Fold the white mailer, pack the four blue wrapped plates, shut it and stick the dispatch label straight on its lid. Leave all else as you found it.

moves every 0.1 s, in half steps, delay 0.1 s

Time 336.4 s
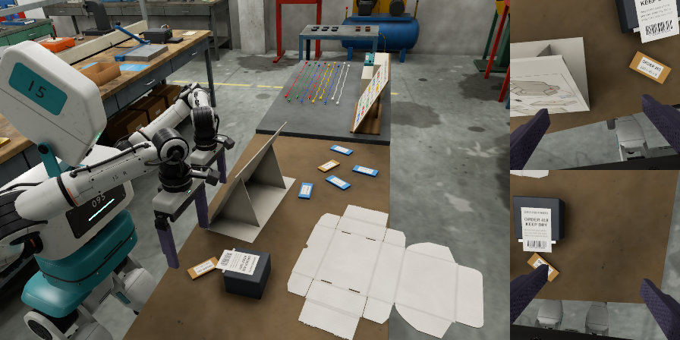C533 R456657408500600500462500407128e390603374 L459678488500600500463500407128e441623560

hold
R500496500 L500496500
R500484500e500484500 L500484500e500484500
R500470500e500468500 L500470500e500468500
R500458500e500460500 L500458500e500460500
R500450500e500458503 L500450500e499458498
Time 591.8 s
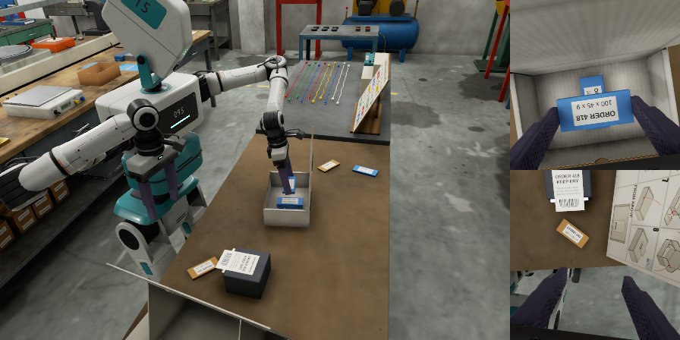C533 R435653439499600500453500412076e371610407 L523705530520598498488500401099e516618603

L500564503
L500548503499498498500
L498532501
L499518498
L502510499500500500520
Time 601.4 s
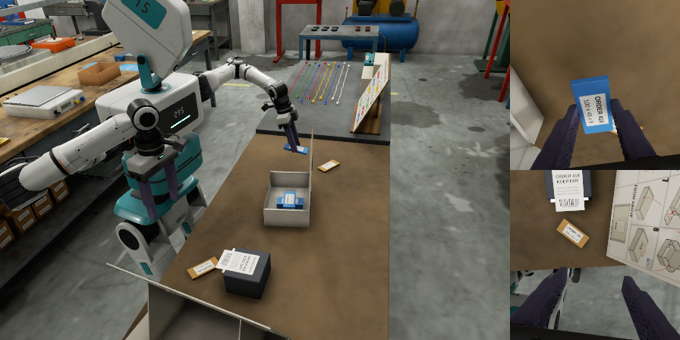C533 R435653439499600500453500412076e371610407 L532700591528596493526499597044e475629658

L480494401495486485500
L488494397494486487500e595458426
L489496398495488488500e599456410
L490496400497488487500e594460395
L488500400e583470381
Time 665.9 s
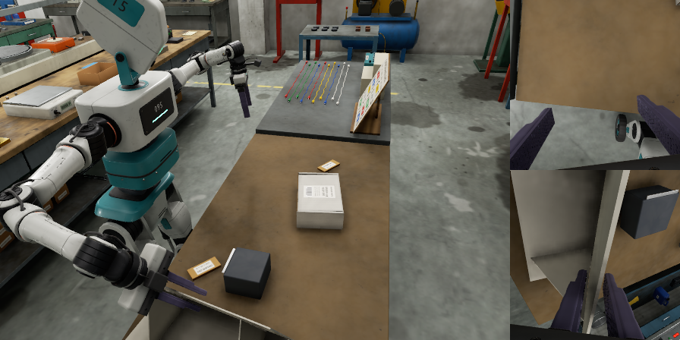C533 R463675382558578523536450578024e363626409 L485668625514599499497500400116e428628677

hold
hold
hold
hold
hold
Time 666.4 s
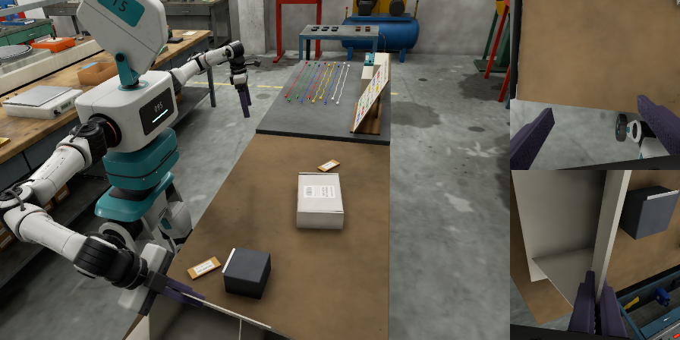C533 R463675382557579523537450578003e363626409 L485668625514599499497500400116e428628677

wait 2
R500488500
R500476500
R498454501
R500432500
R500424500
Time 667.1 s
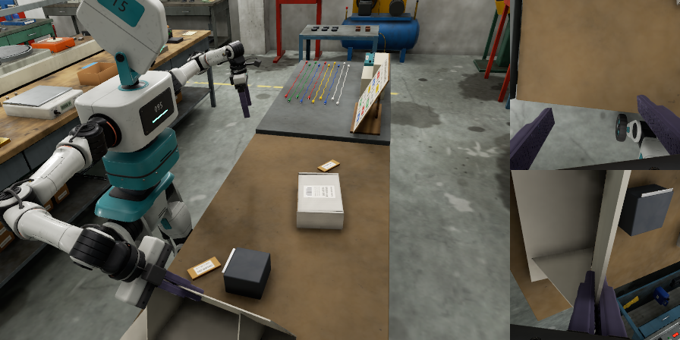C533 R463666382557579523537450579003e364625409 L485668625514599499497500400116e428628677

R501428502
R501456502
R500486500
hold
hold
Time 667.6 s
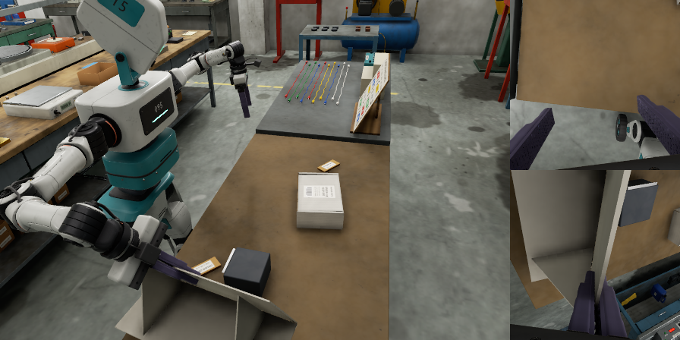C533 R463656382558578523537450579003e366624409 L485668625514599499497500400116e428628677

hold
hold
R503466516500498500500
R507436533500494500500
R513436549502488499500
R515454561502482499500
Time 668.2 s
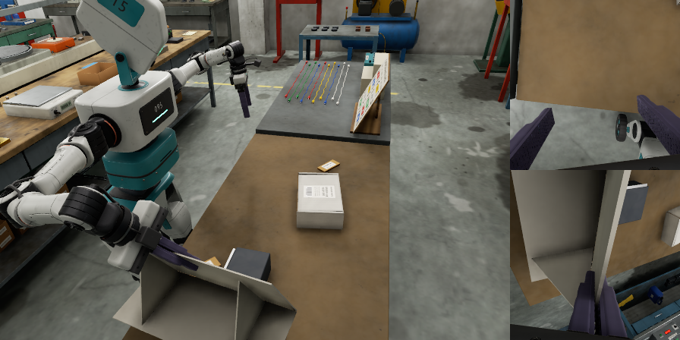C533 R465646389556579526533450580003e369622409 L485668625514599499497500400116e428628677

R515472569502476499500
R516484576502472499500
R517494581502470499500
R516498583500470500500e517494501
R516498583500470500500e521492500
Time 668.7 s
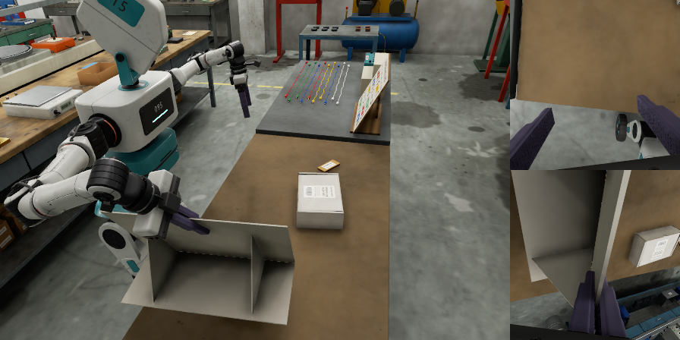C533 R469643410547579540511450586003e374621409 L485668625514599499497500400116e428628677

R516496583502470499500e524496500
R516500583502470499500
R516500583500470500500
R516498583501470502500
R515498582501470502500
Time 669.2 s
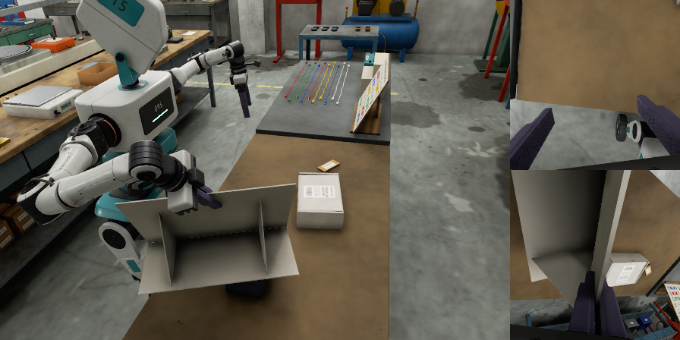C533 R473642433534579552485450586003e383620410 L485668625514599499497500400116e428628677

R515500582502470499500
R517500581502472499500
R517500581500476500500
R518500582500478500500e542492512
R518500582503480500500
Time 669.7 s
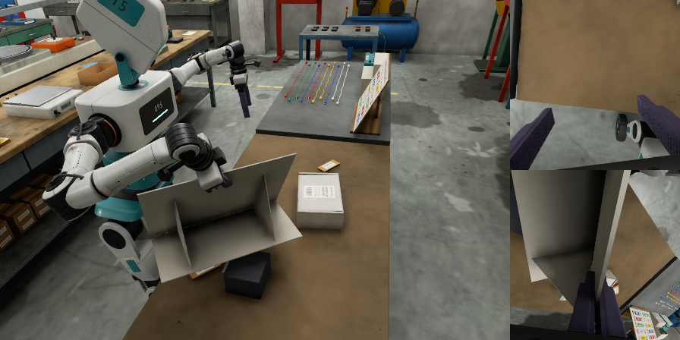C533 R478643456520579558463451579003e395620412 L485668625514599499497500400116e428628677

R517500581501480502500
R517502581500480500500
R517502581500480500500
R517502581502480499500
R517502581503480500500
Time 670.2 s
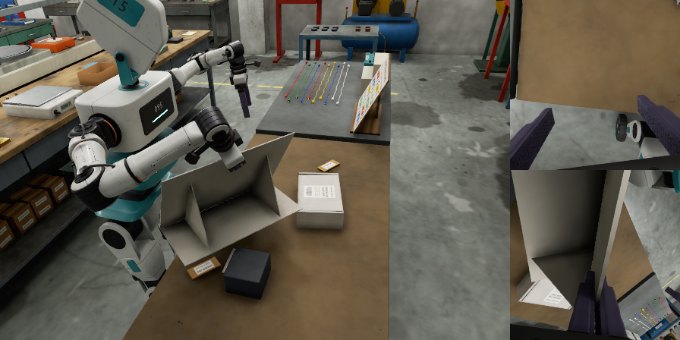C533 R482644479508579561449451570003e410619418 L485668625514599499497500400116e428628677

R515502579501480502500
R517502578500480500500
R518500579500480500500
R517500581500480500500e557488548
R517502581500480500500e552486551
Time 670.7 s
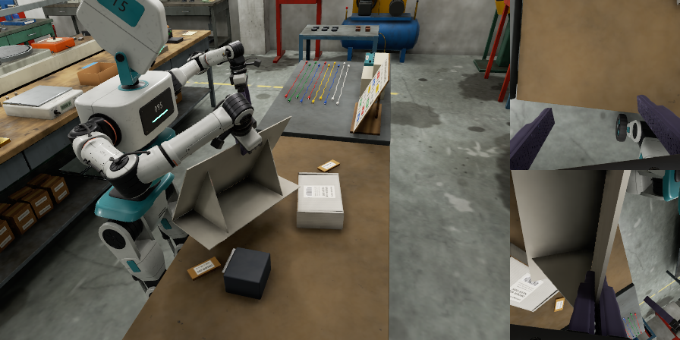C533 R486645502495579561436450558003e426617430 L485668625514599500497500400116e428628677

R518502579502480499500
R517502578500480500500
R517502578500480500500
R517508578502480499500
R516516576502480499500
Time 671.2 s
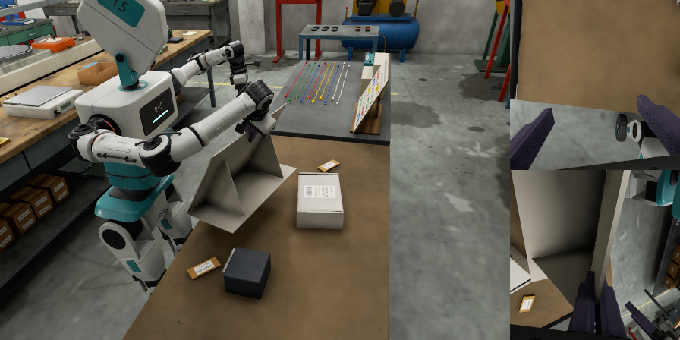C533 R491646524483579559425450544003e440616449 L485668625514599499497500400116e428628677

R515534566500484500500
R512554553500492500500
R509568538501498502500
R505572522
R503560513
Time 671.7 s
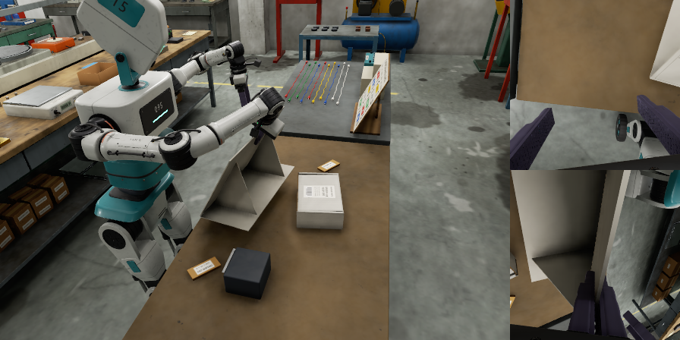C533 R494662537478578558422450538003e446623460 L485668625514599499497500400116e428628677

R501544510
R501522504
hold
hold
hold
R498512501
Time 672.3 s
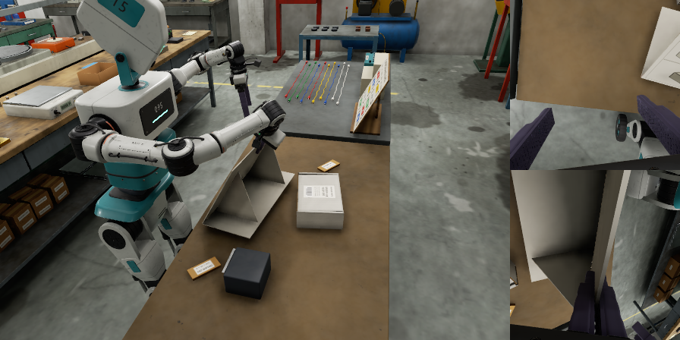C533 R494668539478579558422450538003e446626460 L485668625514599499497500400116e428628677

R500526500
R499528498
R500520500
R500512500
R500510500498500501540
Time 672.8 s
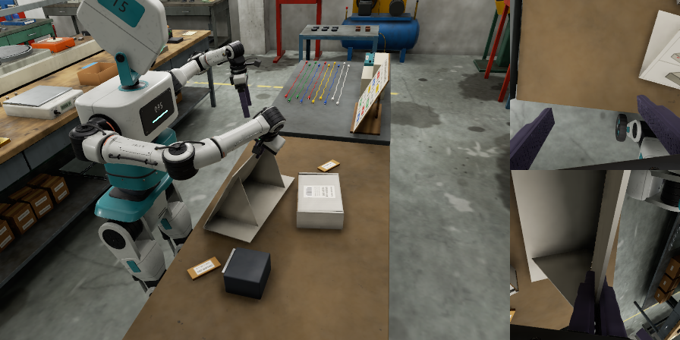C533 R494674539478578558422450538003e446629460 L485668625514599499497500400116e428628677

R500506500498500501540
R498500501500500500540
R499500498500500500537
hold
R500500500
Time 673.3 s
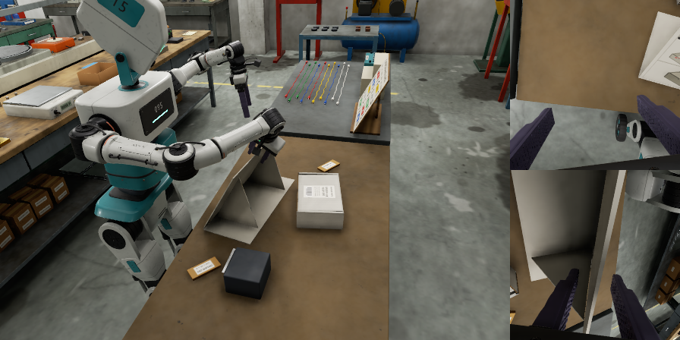C533 R494675539478579557422450538050e446630460 L485668625514599499497500400116e428628677

hold
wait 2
R509468477
R518434450
R521422442
R517428443500498500540
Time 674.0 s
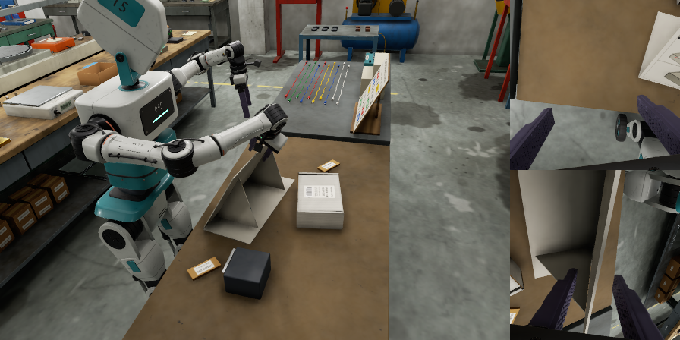C533 R497665532478579558422450538050e446623459 L485668625514599499497500400116e428628677

R507438441496496498540
R492450438489492496540
R474466436481488493540
R461482433475484490533
R454490434474482488500
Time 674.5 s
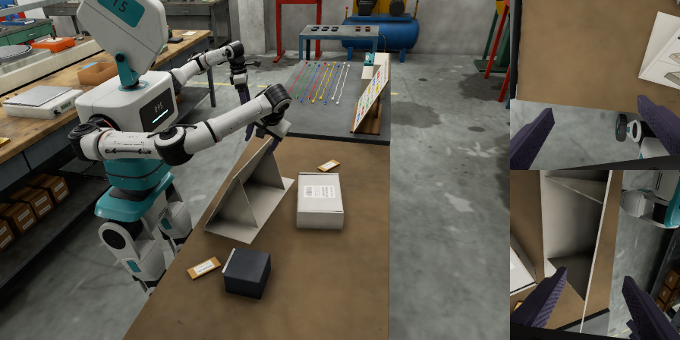C533 R495651515478585547417458537099e442614453 L485668625514599499497500400116e428628677

R453492433472482489500
R451490434472482489500e468462459
R452488435472482489500e462450462
R451490434472482489500e456444464
R453490433472482489500e453450467
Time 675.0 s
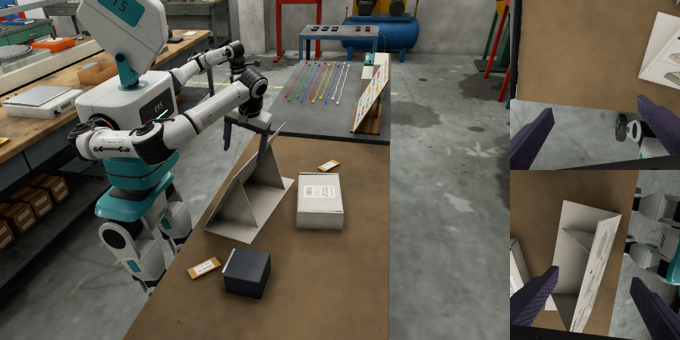C533 R482649496483597520407478530100e432602441 L485668625514599499497500400116e428628677

R454488434472482489500e451452471
R454488434474482491500e450456472
R454486434474482491500e444456475
R455488436474484491500e444460477
R464490446478486493500e453468482
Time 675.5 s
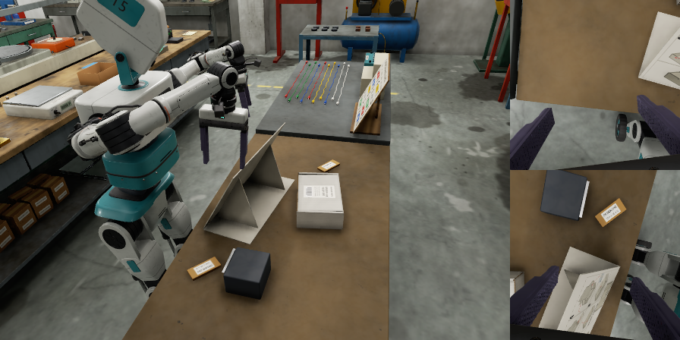C533 R469646477494600493402495517100e416590432 L485668625514599499497500400116e428628677

R476492463485490495500e464474492
R487496482493496498500e480484499
R496498495
R500498500498500501500
hold
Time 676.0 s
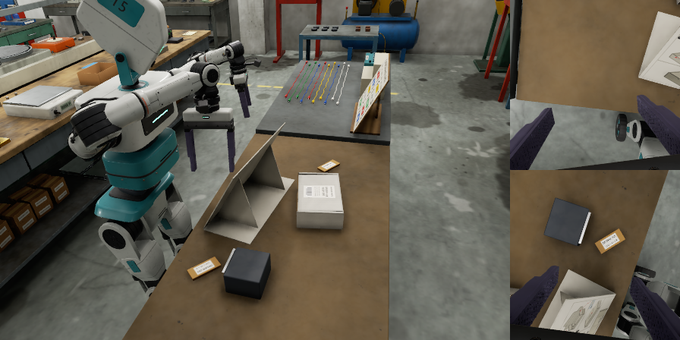C533 R465644470498599483401500511100e411587431 L485668625514599499497500400116e428628677

hold
hold
hold
hold
hold
